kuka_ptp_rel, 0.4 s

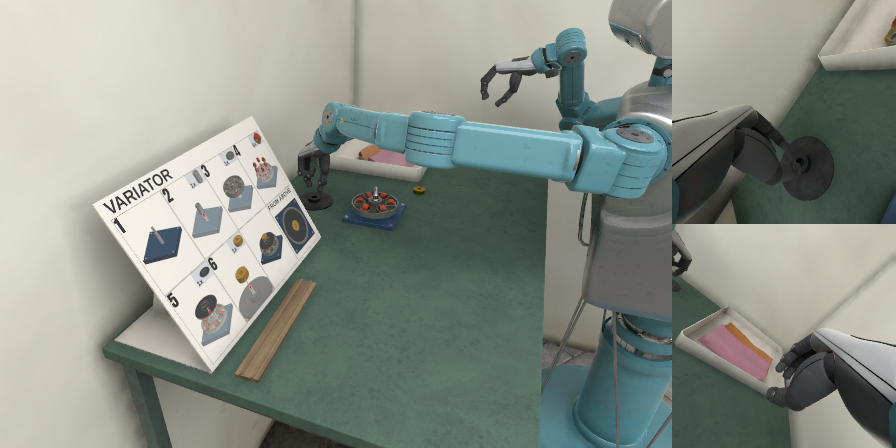R joints 71 30 -26 135 35 -111 42, 533 -170 204, 34 5 -94, 93 15 35, 24, tips 15 27 124, 21 66 125, 4 66 125. L joints 112 37 -108 58 86 -47 27, 747 317 48, 0 0 -100, -100 1 0, 11, tips 15 -28 124, 15 -66 126, 6 -44 74. Torso joints 163. Base. Camera -22 1084 565, 58 -64 -50, -74 -67 0

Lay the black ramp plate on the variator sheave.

L: GRIP(84.0)
L: SET_thumb({thumb_x 0.2, thumb_y 39.6, thumb_z -0.9})
L: SET_index({index_x 5.1, index_y -37.3, index_z -0.6})
L: SET_middle({middle_x -3.1, middle_y -52.4, middle_z 51.5})
